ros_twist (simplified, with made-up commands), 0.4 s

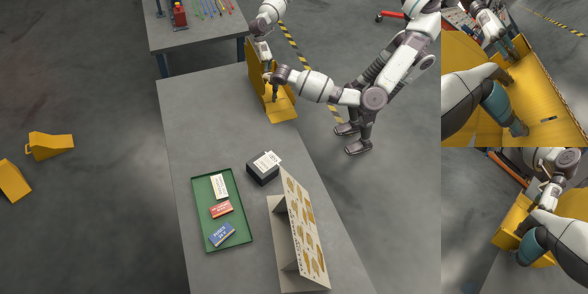R 742 -122 834, 5 2 -100, -3 100 2, 20, tips 22 39 151, 30 80 156, 6 80 153. L 780 57 820, 13 1 -99, -18 98 -1, 119, tips 23 12 151, 30 -130 153, 6 -131 154. Base. Camera 1249 1320 2149, -7 -58 -81, -97 22 -8

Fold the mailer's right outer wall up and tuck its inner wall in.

right_twist: {linear: {x: 0.000, y: 0.000, z: 0.000}, angular: {x: 0.00, y: 0.00, z: 0.00}}
right_gripper: {position: 0.000}
right_thumb: {thumb_x: 0.002, thumb_y: 0.018, thumb_z: -0.005}
right_index: {index_x: -0.001, index_y: -0.015, index_z: -0.003}
right_middle: {middle_x: 0.000, middle_y: -0.011, middle_z: -0.001}
left_twist: {linear: {x: 0.000, y: 0.000, z: 0.000}, angular: {x: 0.00, y: 0.00, z: 0.00}}
left_gripper: {position: 0.107}
left_thumb: {thumb_x: 0.000, thumb_y: 0.000, thumb_z: 0.000}
left_index: {index_x: 0.000, index_y: 0.000, index_z: 0.000}
left_middle: {middle_x: -0.002, middle_y: 0.005, middle_z: 0.002}
cmd_vel: {linear: {x: 0.000, y: 0.000}, angular: {z: 0.000}}
